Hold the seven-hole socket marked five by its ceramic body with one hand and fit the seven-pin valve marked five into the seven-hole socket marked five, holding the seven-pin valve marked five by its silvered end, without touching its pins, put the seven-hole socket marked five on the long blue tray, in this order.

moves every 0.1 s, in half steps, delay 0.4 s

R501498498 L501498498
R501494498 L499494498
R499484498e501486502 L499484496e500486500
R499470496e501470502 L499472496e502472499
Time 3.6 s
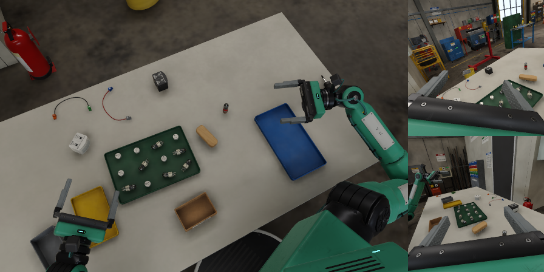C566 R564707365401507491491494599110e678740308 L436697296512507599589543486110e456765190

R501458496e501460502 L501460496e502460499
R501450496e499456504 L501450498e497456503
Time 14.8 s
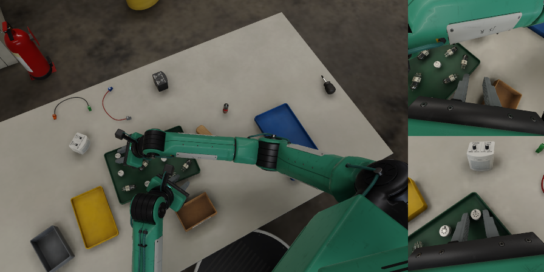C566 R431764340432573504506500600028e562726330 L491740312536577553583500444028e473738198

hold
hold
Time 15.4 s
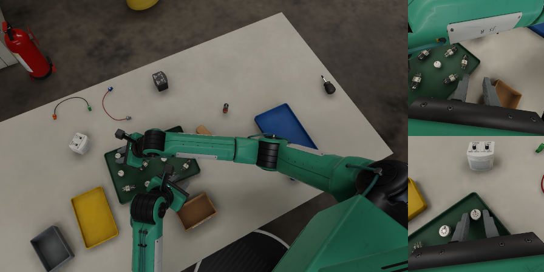C566 R431764340432573504506500600027e562726331 L491740312536577553583500444028e473738198

R500486500
R501472498
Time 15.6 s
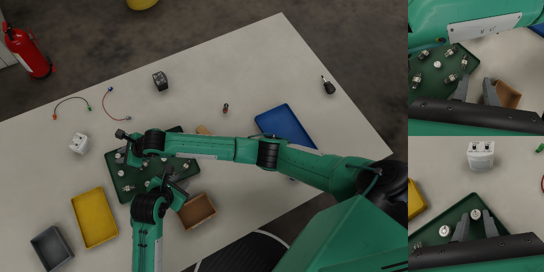C566 R431764340432573504506500600026e562726331 L491740312536577553583500444028e473738198

R502458499
R502454499
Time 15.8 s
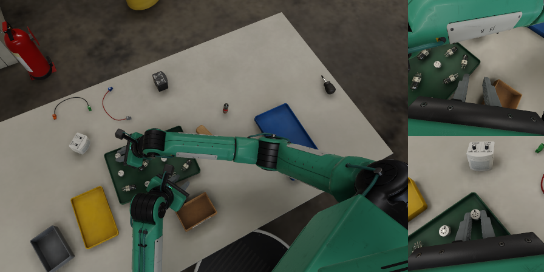C566 R431764340432573504506500600018e562726331 L491740312536577553583500444028e473738198

R502468499
hold
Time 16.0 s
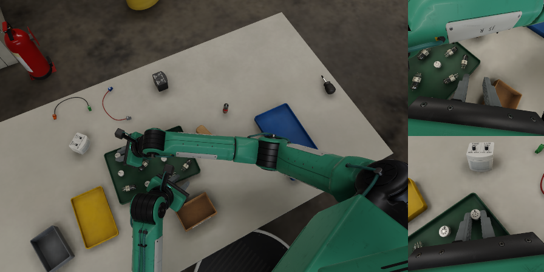C566 R431763340432573504506500600018e562726331 L491740312536577553583500444028e473738198

hold
hold
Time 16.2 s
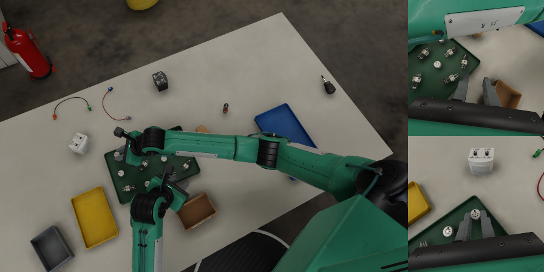C566 R431759340432573504506500600018e562726332 L491740312536577553583500444028e473738198

R509482502499494504500 L503498510
R519468507496486507500 L507498523
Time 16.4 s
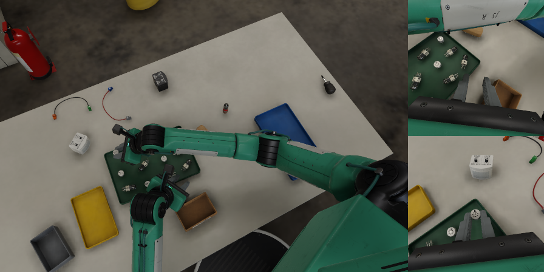C566 R431755340432573504506500600018e562725333 L491740312536577553583500444028e473738198

R542456523495478510500 L511500537
R563450538493476512500 L511504545
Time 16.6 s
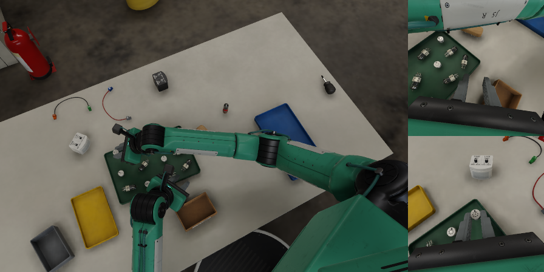C566 R431755340432573504506500600018e562725333 L491741312536577553583500444028e473738198

R577448542491476513500 L509506547
R581448541491476511500 L511510545
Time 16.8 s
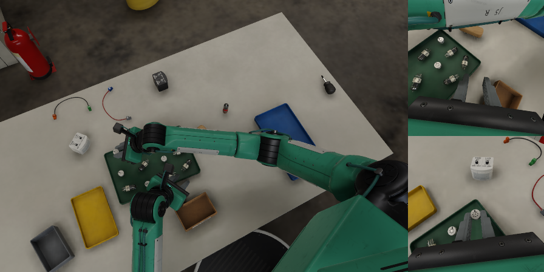C566 R432753340430572502503501600018e562725334 L491740314536577554583500444028e473738199

R584448538493476510500 L510516541
R583450534493476512500e574484533 L507520540
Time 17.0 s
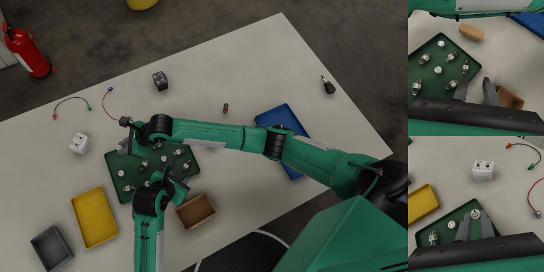C566 R437748343428569494495503600018e567724338 L492741318536577553583500444028e473738203

R582448526491474513500e569486524 L507524538
R578446519491472513500 L505532532
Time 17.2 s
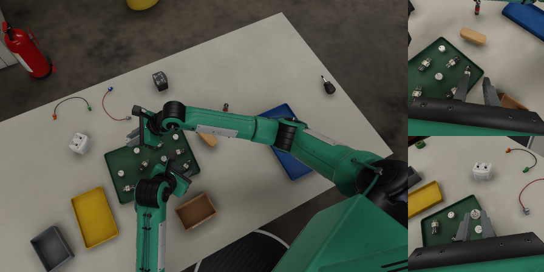C566 R445743348426566486486505599018e576722344 L493742323536577553583500444028e474737207

R565450508492470515500 L505538524
R549458498490470515500 L504540513
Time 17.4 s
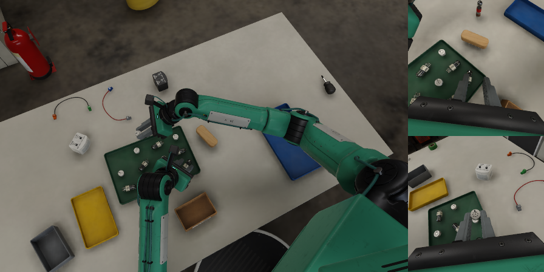C566 R454738352425562478477507597018e585719349 L494744328536577553583500444028e475737211

R529474492491474513500 L502534506
R512486492495482510500 L500524500
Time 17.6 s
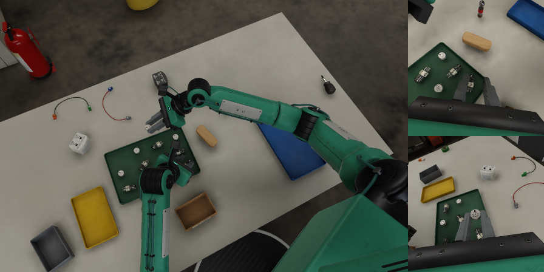C566 R463732355425558469468509594018e593718352 L495747332536577553583500444028e477736214

R502492493497490505500 L499514498
hold
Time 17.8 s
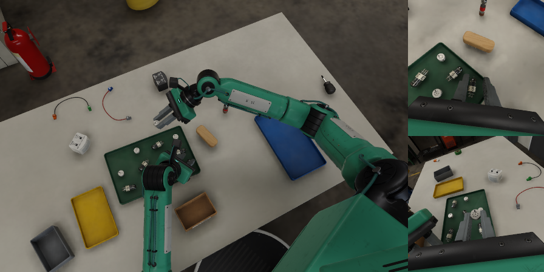C566 R468728356425554462460509591018e598716354 L495750334536577553583500444028e478736216

hold
hold
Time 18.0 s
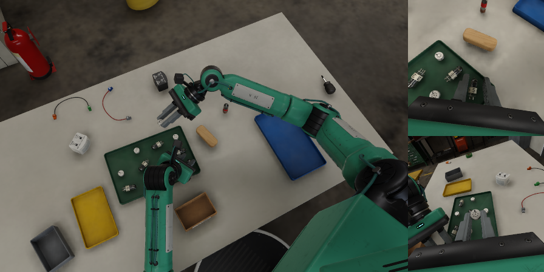C566 R472725355427548451449510586018e600716354 L495755336536577553583500444028e479737216

hold
hold
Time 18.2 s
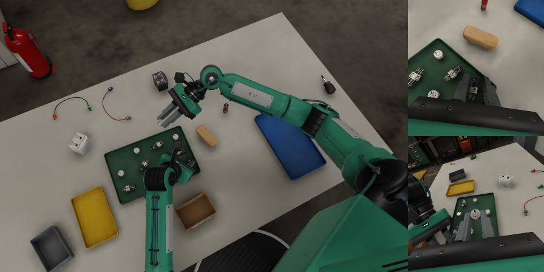C566 R472725355428546449447510584018e599716354 L495757336536577553583500444028e480737216

R499498496 L499496496
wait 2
R501498496
hold
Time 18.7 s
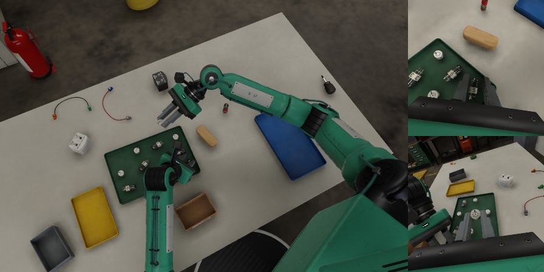C566 R472725355428547449447510584018e599716354 L495757336536577553583500444028e480737216

hold
L500502500
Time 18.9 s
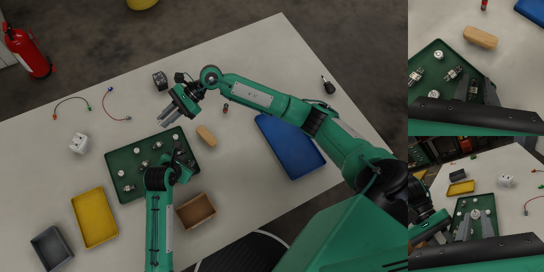C566 R472725355428547449447510584018e599716354 L495756335536577553583500444028e480737215

L501506504
L503508503
L503508503
L501508504e493496506
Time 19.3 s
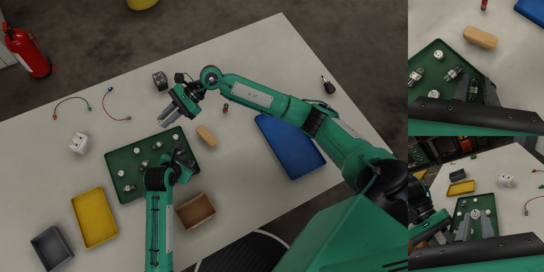C566 R472725355428547449447510584018e599716354 L495756335536577553583500444028e480737215

L501508504
L500508500
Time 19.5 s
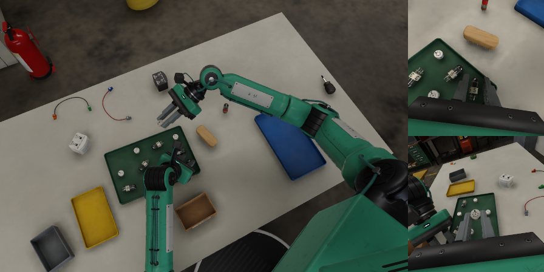C566 R472725355428547449447510584018e599716354 L495757336536577553583500444028e480737216

L501510498
L501510498
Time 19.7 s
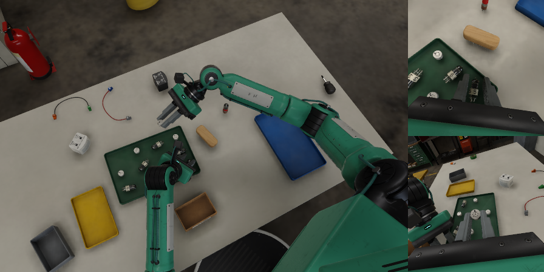C566 R472725355428547449447510584018e599716354 L495758337536577553583500444028e480737216

L501510498
L501508498
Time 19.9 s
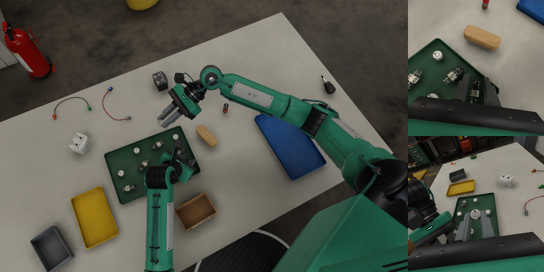C566 R472725355428547449447510584018e599716354 L495759338536577553583500444028e480737217

L499510498
L499510498
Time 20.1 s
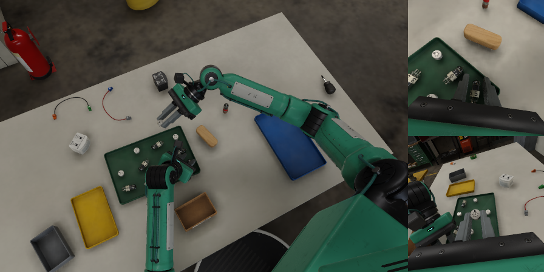C566 R472725355428547449447510584018e599716354 L495760338536577553583500444028e480737217

L501510498
L501508496
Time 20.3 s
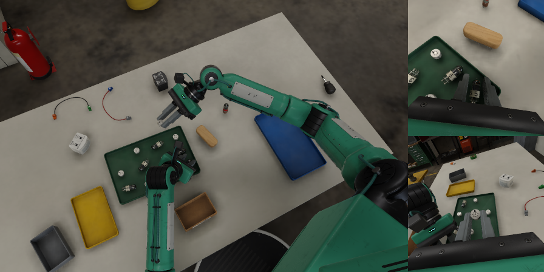C566 R472725355428547449447510584018e599716354 L496762338536577553583500444028e480737216

L499508496
L499498498
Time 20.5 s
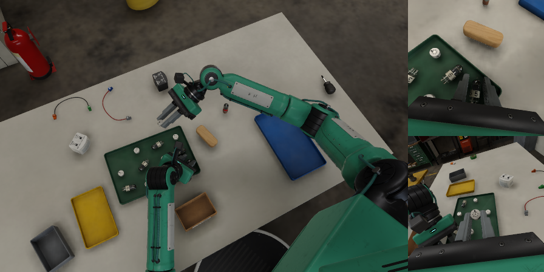C566 R472725355428547449447510584018e599716354 L496763338536577553583500444028e481737216

hold
hold
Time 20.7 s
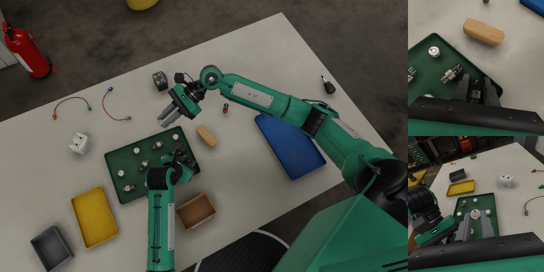C566 R472725355428547449447510584018e599716354 L496764338536577553583500444028e481738216

hold
hold
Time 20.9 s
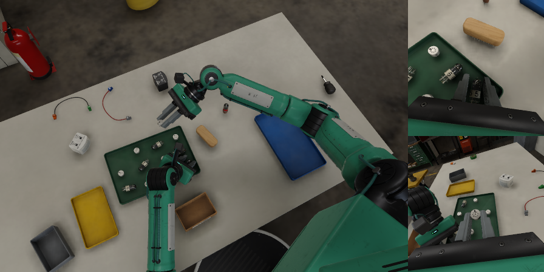C566 R472725355428547449447510584018e599716354 L496764338536576554583500444028e481738216

hold
L501496496500502500497
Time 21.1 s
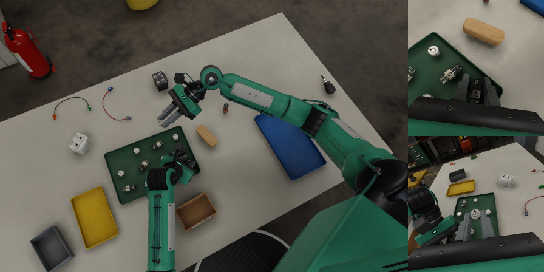C566 R472725355428547449447510584018e599716354 L496764338536576554583500444028e481738216

L503496495500502500472
hold
L503498495
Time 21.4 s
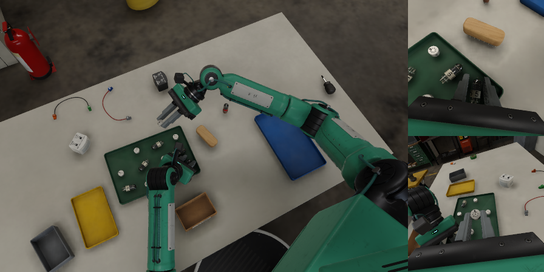C566 R472725355428547449447510584018e599716354 L496764338536577553583500444028e481738216

hold
L501496498
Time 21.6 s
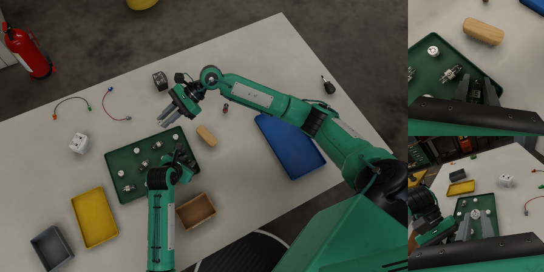C566 R472725355428547449447510584018e599716354 L496764337536577553583500444018e481738216

L499486498
L499474498
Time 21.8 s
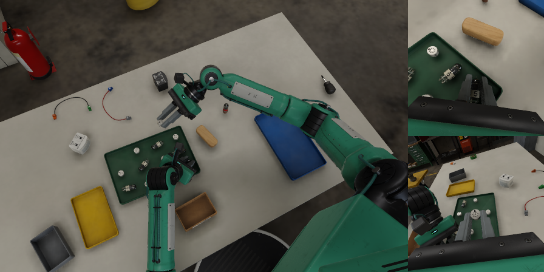C566 R472725355428547449447510584018e599716354 L496764337536577553583500444018e481738216

L499460498
L501452498
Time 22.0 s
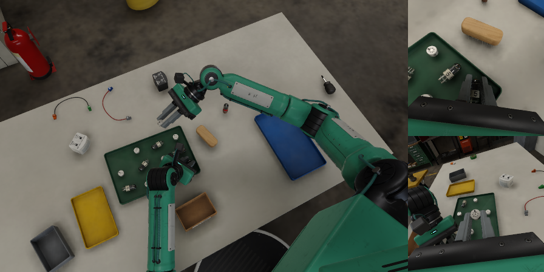C566 R472725355428547449447510584018e599716354 L496764337536577553583500444018e481738216

L501468498
L501488498
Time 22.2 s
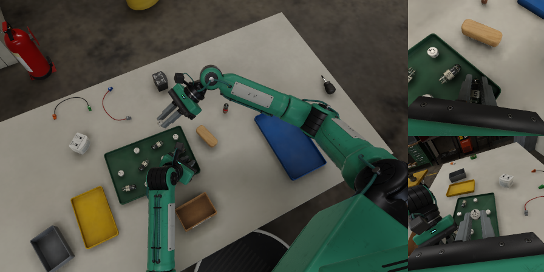C566 R472725355428547449447510584018e599716354 L496763337536577553583500444018e481738216

hold
hold
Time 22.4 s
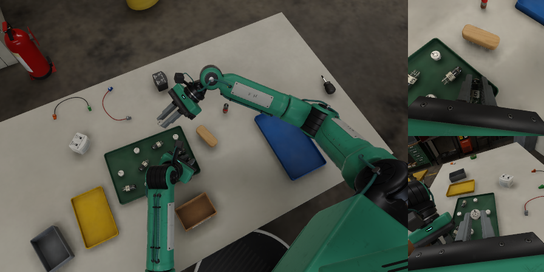C566 R472725355428547449447510584018e599716354 L496758337536577553583500444018e480737217

R501494496 L499474496505502494500
R501490496 L496446495507504488500
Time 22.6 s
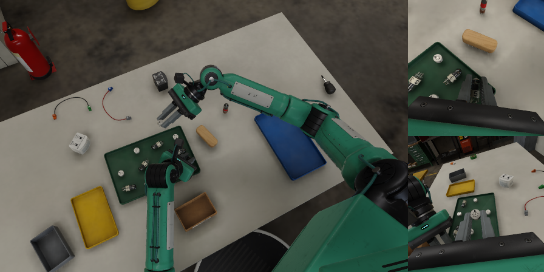C566 R472725355428547449447510584018e599716354 L496755337536577553583500444018e480737217

R501486496 L486422487511506480500e477492498
R502484493 L474406482516510475500
R501484489 L462402478519512472500
